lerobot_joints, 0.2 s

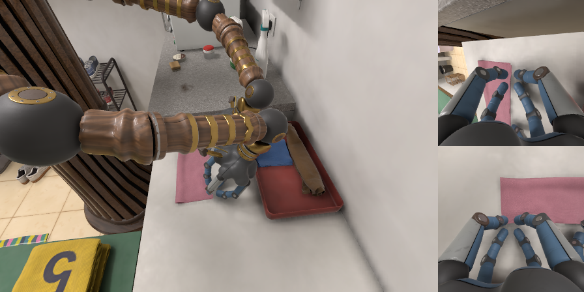R joints 17 81 -108 63 102 -98 -24, 680 -135 853, -47 -22 -86, 25 90 -36, 26, tips 0 -22 179, 23 0 179, 0 23 179, -23 0 179. L joints 21 75 -100 74 106 -93 -60, 611 36 855, -53 -6 -84, 32 91 -26, 25, tips 0 23 179, 23 0 179, 0 -22 179, -22 0 179. Torso joints 346. Base. Camera 834 -444 1419, -26 62 -74, 94 33 -5
{"right_j1.pos": 16.9, "right_j2.pos": 81.3, "right_j3.pos": -108.4, "right_j4.pos": 62.9, "right_j5.pos": 101.7, "right_j6.pos": -98.5, "right_j7.pos": -23.9, "right_grip.pos": 13, "right_thumb_x.pos": 0.0, "right_thumb_y.pos": -22.3, "right_thumb_z.pos": 179.0, "right_index_x.pos": 23.0, "right_index_y.pos": 0.0, "right_index_z.pos": 179.0, "right_middle_x.pos": -0.1, "right_middle_y.pos": 22.9, "right_middle_z.pos": 178.9, "right_ring_x.pos": -22.9, "right_ring_y.pos": 0.0, "right_ring_z.pos": 178.9, "left_j1.pos": 21.3, "left_j2.pos": 75.0, "left_j3.pos": -99.8, "left_j4.pos": 74.3, "left_j5.pos": 105.8, "left_j6.pos": -92.8, "left_j7.pos": -59.9, "left_grip.pos": 13, "left_thumb_x.pos": 0.0, "left_thumb_y.pos": 22.6, "left_thumb_z.pos": 179.1, "left_index_x.pos": 22.7, "left_index_y.pos": 0.2, "left_index_z.pos": 178.7, "left_middle_x.pos": 0.1, "left_middle_y.pos": -22.4, "left_middle_z.pos": 179.2, "left_ring_x.pos": -22.1, "left_ring_y.pos": 0.0, "left_ring_z.pos": 178.6, "t1.pos": 346.0, "forward.pos": 0.0, "left.pos": 0.0, "turn_left.pos": 0.0}

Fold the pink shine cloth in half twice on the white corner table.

{"right_j1.pos": 19.6, "right_j2.pos": 83.5, "right_j3.pos": -108.7, "right_j4.pos": 68.9, "right_j5.pos": 101.4, "right_j6.pos": -94.9, "right_j7.pos": -21.2, "right_grip.pos": 13, "right_thumb_x.pos": 0.0, "right_thumb_y.pos": -22.1, "right_thumb_z.pos": 178.9, "right_index_x.pos": 23.3, "right_index_y.pos": 0.0, "right_index_z.pos": 179.0, "right_middle_x.pos": -0.3, "right_middle_y.pos": 22.8, "right_middle_z.pos": 178.8, "right_ring_x.pos": -23.2, "right_ring_y.pos": 0.0, "right_ring_z.pos": 178.9, "left_j1.pos": 22.2, "left_j2.pos": 77.5, "left_j3.pos": -100.8, "left_j4.pos": 78.8, "left_j5.pos": 104.4, "left_j6.pos": -90.7, "left_j7.pos": -56.4, "left_grip.pos": 13, "left_thumb_x.pos": 0.0, "left_thumb_y.pos": 22.1, "left_thumb_z.pos": 178.9, "left_index_x.pos": 22.7, "left_index_y.pos": 0.3, "left_index_z.pos": 179.5, "left_middle_x.pos": 0.1, "left_middle_y.pos": -22.2, "left_middle_z.pos": 179.3, "left_ring_x.pos": -21.5, "left_ring_y.pos": -0.1, "left_ring_z.pos": 178.6, "t1.pos": 345.7, "forward.pos": 0.1, "left.pos": 0.1, "turn_left.pos": 0.0}
